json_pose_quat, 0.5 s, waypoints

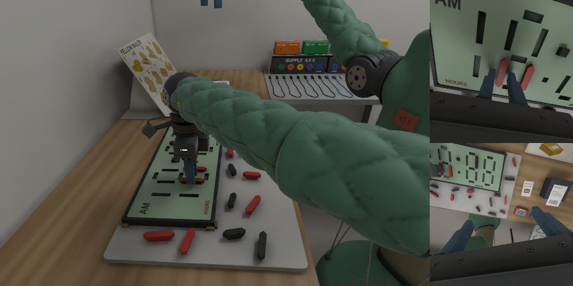R 555 -419 408, 0 0 -100, 0 -100 0, 110. L 716 -128 50, 0 0 -100, -40 -91 0, 24. Camera 832 403 450, -28 -82 -50, -94 33 -3
{"right": {"position": [0.555, -0.419, 0.408], "rotation": [0.001, -1.000, 0.000, 0.001], "gripper": 0.110}, "left": {"position": [0.716, -0.128, 0.050], "rotation": [0.001, 0.978, -0.206, 0.000], "gripper": 0.024}}

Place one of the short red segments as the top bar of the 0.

{"left": {"position": [0.603, -0.113, 0.068], "rotation": [-0.001, 0.969, -0.246, 0.001]}}
